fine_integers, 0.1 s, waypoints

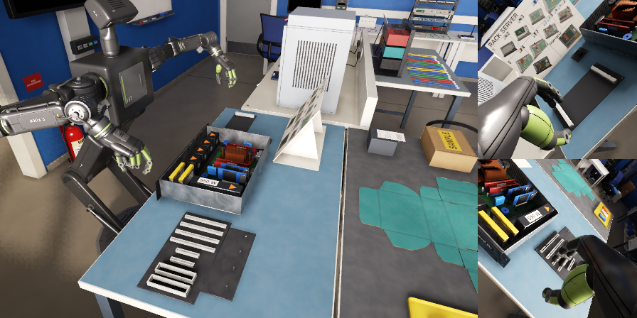R 346 -397 192, 2 0 -100, 96 26 2, 47, tips 15 16 125, 24 78 126, 7 77 126, -10 40 66, -22 39 59. L 350 389 189, 0 -1 -100, -97 25 0, 47, tips 15 -16 124, 24 -78 126, 6 -77 126, -10 -40 66, -21 -40 59. Base. Camera 860 -1035 745, -24 80 -56, 95 30 3
34607,-39747,19222,18959,24837,124,4672,1531,1571,12462,2368,7751,12558,671,7735,12559,-1004,3999,6573,-2172,3923,5918,35026,38900,18903,19227,-24804,130,4656,1490,-1592,12439,2425,-7762,12586,586,-7734,12563,-961,-4006,6565,-2096,-3958,5937,0,0,0

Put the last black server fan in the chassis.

34655,-39790,19184,18939,24925,120,4761,1470,1477,12488,2295,7717,12555,666,7810,12565,-1008,4008,6509,-2102,3899,5838,34798,40451,19292,19107,-24967,107,4741,1466,-1471,12441,2428,-7757,12588,589,-7728,12567,-965,-3997,6565,-2066,-3961,5937,35,-31,0
